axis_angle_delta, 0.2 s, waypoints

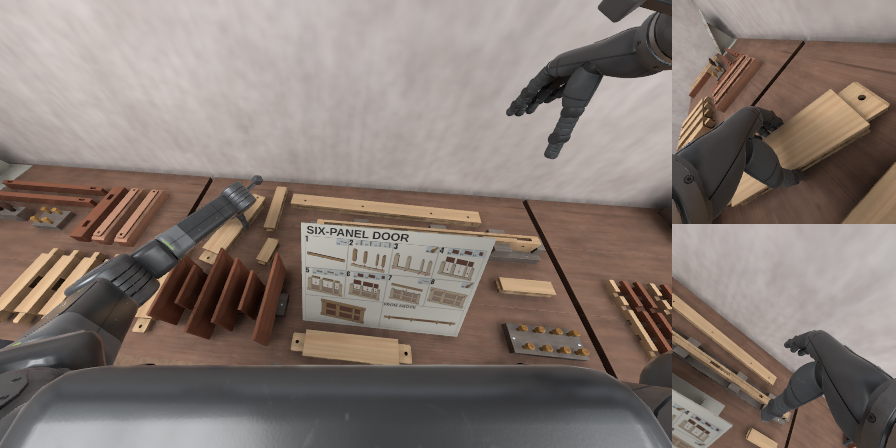R 399 -320 464, 0 0 -100, 100 0 0, 96, tips 15 -12 123, 21 106 124, 4 106 125, -13 107 122, -28 104 102. L 524 354 20, -1 1 -100, -41 -91 -1, 68, tips 16 -6 124, 21 -89 125, 4 -89 125, -13 -89 121, -27 -87 109. Base. Head 0 55. Camera 63 -1 672, 57 0 -82, 0 -100 0

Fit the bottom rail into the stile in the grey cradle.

right position: 2.6 3.4 1.2; rotation: 0.85 0.11 -0.52 4.8; gripper: 8.5; thumb: 0.0 1.1 0.1; index: 0.0 -1.1 0.1; middle: 0.0 -1.1 0.0; ring: 0.0 -1.1 0.0; little: 0.0 -0.8 0.4
left position: 0.0 -0.1 2.8; rotation: 0.07 -1.00 0.00 0.5; gripper: 5.3; thumb: 0.0 -3.1 -0.4; index: 0.0 1.8 -0.1; middle: 0.0 1.0 -0.1; ring: 0.0 0.4 0.0; little: 0.0 0.1 0.0
base: 0.0 0.0 0.0
